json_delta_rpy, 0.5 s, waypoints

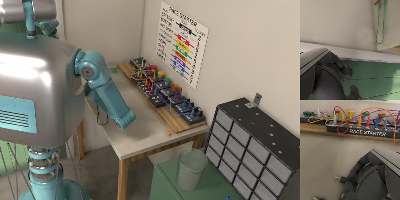R 427 -194 2, 54 25 -80, 41 -91 -1, 0, tips 18 35 106, 19 56 108, 6 44 65. L 383 102 295, 4 50 -87, -99 10 1, 12, tips 18 -28 107, 17 -66 108, 7 -44 74. Base. Camera -930 -583 994, 81 7 -58, 15 -98 9

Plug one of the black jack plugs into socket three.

{"right": {"position": {"x": 23.8, "y": -29.2, "z": 77.6}, "rotation": {"roll": -6.9, "pitch": 13.5, "yaw": 5.0}, "thumb": {"thumb_x": 1.0, "thumb_y": 3.0, "thumb_z": -1.0}, "index": {"index_x": 0.7, "index_y": -4.2, "index_z": -2.4}, "middle": {"middle_x": 0.0, "middle_y": 1.0, "middle_z": -1.9}}, "left": {"position": {"x": -0.1, "y": 0.0, "z": 0.2}, "thumb": {"thumb_x": -0.2, "thumb_y": 0.3, "thumb_z": 0.1}, "index": {"index_x": -0.2, "index_y": 0.2, "index_z": 0.0}, "middle": {"middle_x": -0.5, "middle_y": -0.1, "middle_z": 0.4}}, "base": {"forward": 0.0, "left": -0.1, "turn_left": 0.0}}
